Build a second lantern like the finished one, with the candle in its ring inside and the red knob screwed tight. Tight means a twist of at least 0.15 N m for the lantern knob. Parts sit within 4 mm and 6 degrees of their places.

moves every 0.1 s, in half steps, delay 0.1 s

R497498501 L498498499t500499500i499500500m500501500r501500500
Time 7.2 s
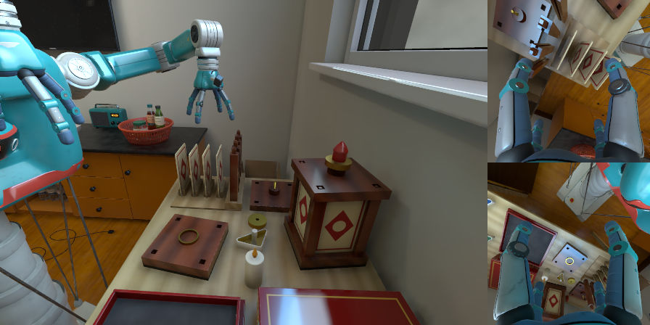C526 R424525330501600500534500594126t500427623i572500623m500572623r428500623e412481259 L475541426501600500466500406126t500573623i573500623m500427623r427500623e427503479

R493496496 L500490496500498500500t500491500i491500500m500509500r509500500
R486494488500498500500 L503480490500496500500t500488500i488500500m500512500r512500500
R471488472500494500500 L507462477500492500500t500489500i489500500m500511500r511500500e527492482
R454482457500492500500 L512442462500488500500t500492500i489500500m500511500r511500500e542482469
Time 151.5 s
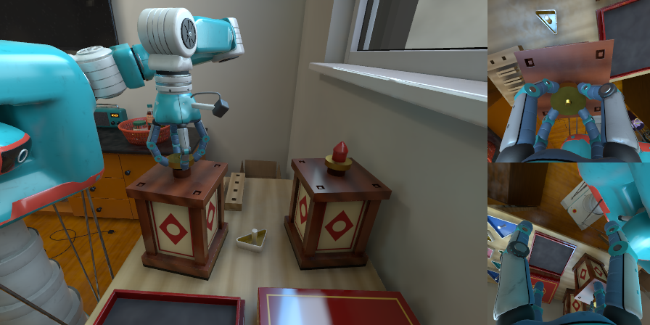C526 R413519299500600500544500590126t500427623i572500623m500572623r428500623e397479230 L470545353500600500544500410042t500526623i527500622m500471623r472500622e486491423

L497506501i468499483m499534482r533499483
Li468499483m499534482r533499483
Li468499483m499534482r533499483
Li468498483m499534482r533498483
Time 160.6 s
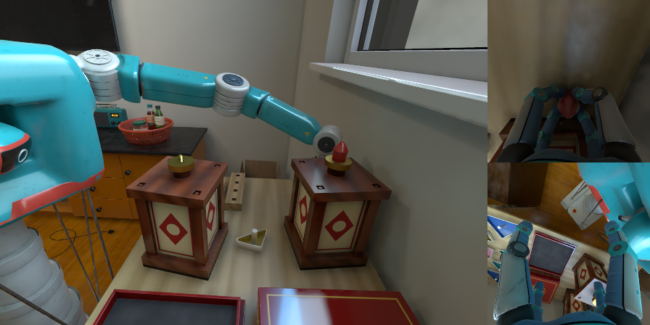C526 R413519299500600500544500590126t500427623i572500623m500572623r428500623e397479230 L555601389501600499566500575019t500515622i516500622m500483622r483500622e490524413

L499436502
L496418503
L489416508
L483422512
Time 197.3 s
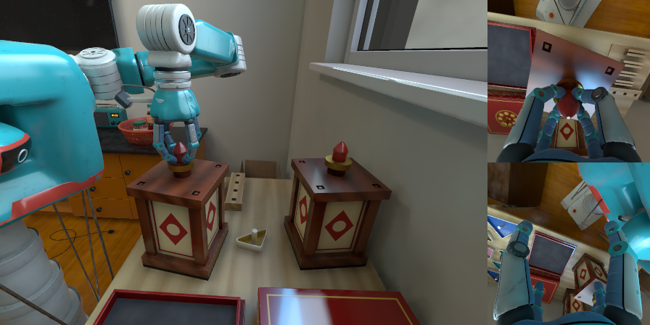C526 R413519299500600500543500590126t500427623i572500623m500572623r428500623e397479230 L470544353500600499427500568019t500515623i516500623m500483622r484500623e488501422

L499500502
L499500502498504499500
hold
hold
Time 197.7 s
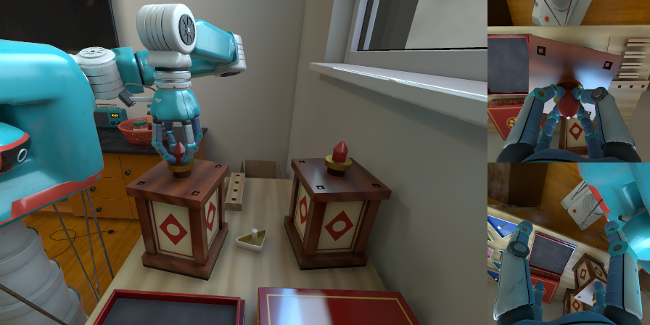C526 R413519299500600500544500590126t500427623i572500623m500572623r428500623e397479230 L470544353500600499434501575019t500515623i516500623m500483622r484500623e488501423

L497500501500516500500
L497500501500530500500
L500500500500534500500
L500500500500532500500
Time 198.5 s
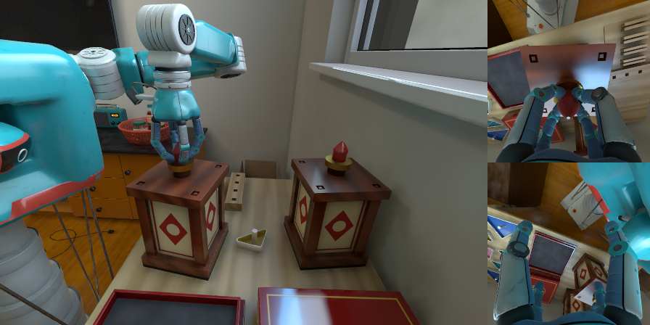C526 R413519299500600500544500590126t500427623i572500623m500572623r428500623e397479230 L470544353500600499453501588019t500515623i516500623m500483622r484500623e488502422

Lt500494497i491500496m500509496r509500496
Lt500501500i501500500m500499500r499500500
Lt500502500i502500500m500498500r498500500
Lt500503500i503500500m500497500r497500500
Lt500504500i503500500m500497500r496500500
Lt500512500i512500500m500489500r488500500
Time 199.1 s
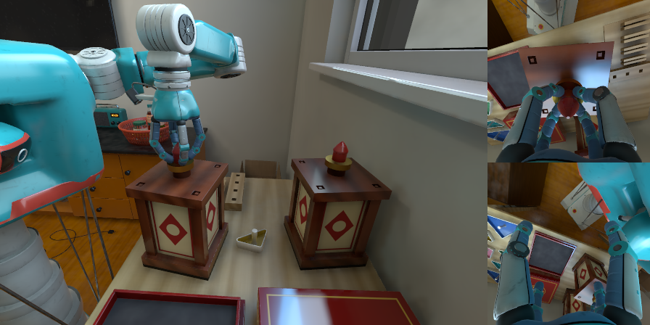C526 R413519299500600500544500590126t500427623i572500623m500572623r428500623e397479230 L470544353500600499455501589024t500518623i518500623m500480623r481500623e488502422

Lt500513500i514500500m500487500r487500500
Lt500513500i513500500m500487500r487500500
L500500500t500504500i510500500m500490500
L500498500t500499501i501500501m500500501r499500501
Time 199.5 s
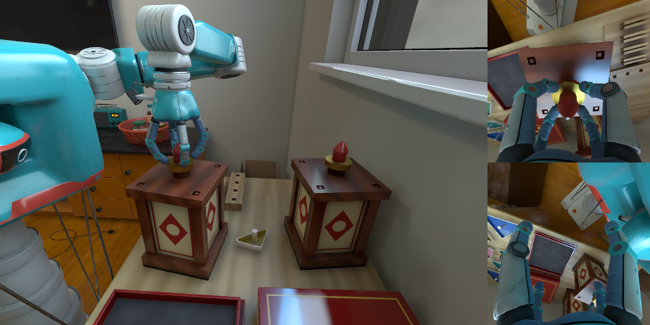C526 R413519299500600500544500590126t500427623i572500623m500572623r428500623e397479230 L470544353500600499455501589048t500531623i530500623m500469622r470500622e488502422

Li497500501m500504501r503500501
Lt500498500i496500500
Li497500500r503500500
hold
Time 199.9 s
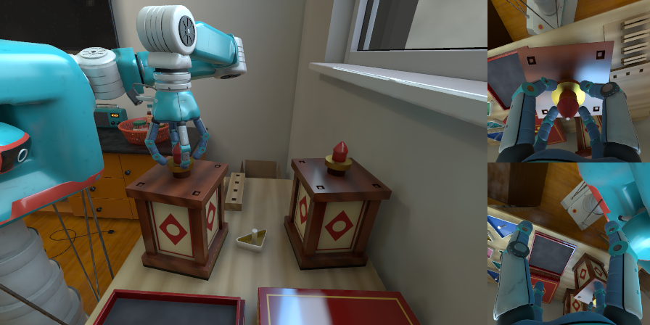C526 R413519299500600500544500590126t500427623i572500623m500572623r428500623e397479230 L470544353500600499455501589048t500530623i531500623m500469623r469500623e488502422

L499494502t500504500i504500500m500496500r496500500
L499484502t500507500i507500500m500493500r493500500
L500470500
L499446502
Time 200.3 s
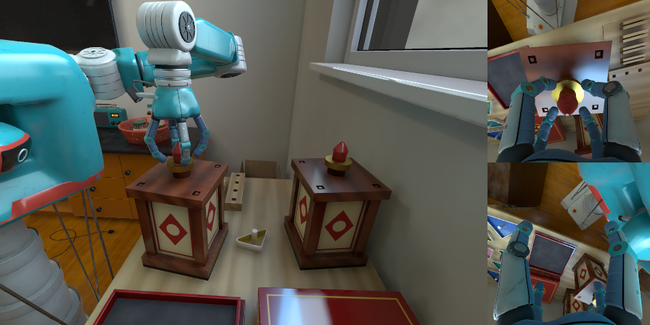C526 R413519299500600500544500590126t500427623i572500623m500572623r428500623e397479230 L470542353500600499455501589055t500535623i534500623m500466624r466500623e488501422

L500428504500496500500
L509432518501484498500
L517446533501472498500
L520462541500466500500
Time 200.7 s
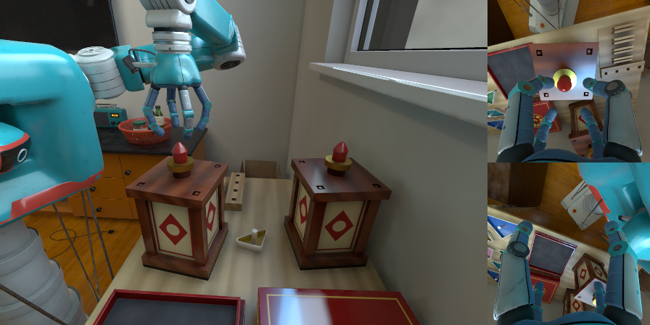C526 R413519299500600500544500590126t500427623i572500623m500572623r428500623e397479230 L472529356501600500448501585060t500537623i537500623m500463623r463500623e487495423

L520472541500466500500
L521478539500466500500
L522482540500466500500
L522484542500466500500
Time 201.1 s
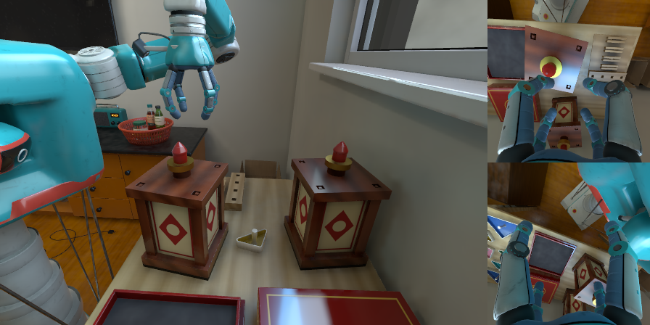C526 R413519299500600500543500590126t500427623i572500623m500572623r428500623e397479230 L476523365501600499427501569060t500537623i537500623m500463623r463500623e482492433

L520484541500466500500e469484540
L520484537500468500500
L517486533500472500500
L512490526500478500500
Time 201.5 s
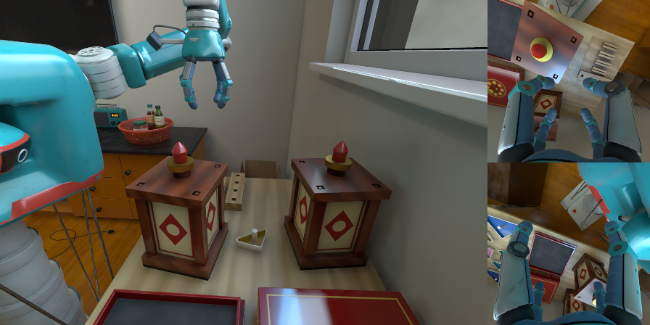C526 R413519299500600500543500590126t500427623i572500623m500572623r428500623e397479230 L481520373501600499413501548060t500537623i537500623m500463623r463500623e476489441

L507492517500486500500
L504494509500492500500
hold
L499498502
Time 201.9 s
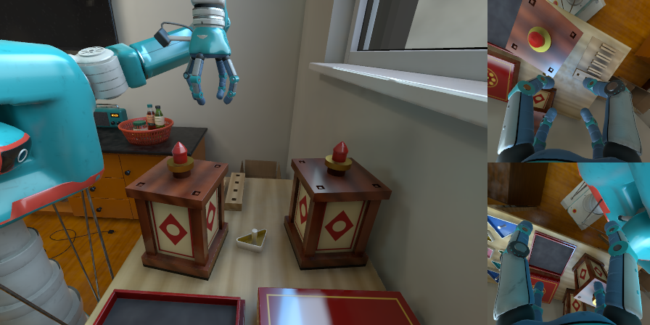C526 R413519299500600500544500590126t500427623i572500623m500572623r428500623e397479230 L483519376500600499408501540060t500537623i537500623m500463623r463500623e473488445

L499498502
hold
hold
hold
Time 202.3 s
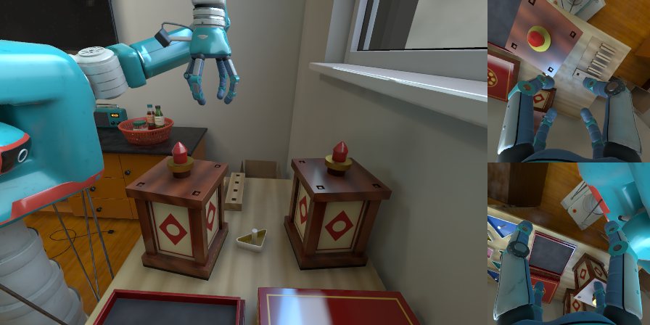C526 R413519299500600500544500590126t500427623i572500623m500572623r428500623e397479230 L483519377500600499408501540060t500537623i537500623m500463623r463500623e473488445

hold
hold
hold
hold
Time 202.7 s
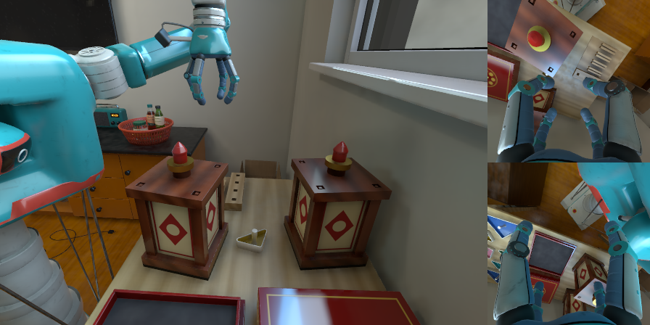C526 R413519299500600500544500590126t500427623i572500623m500572623r428500623e397479230 L483519377500600499408501540060t500537623i537500623m500463623r463500623e473488445

done
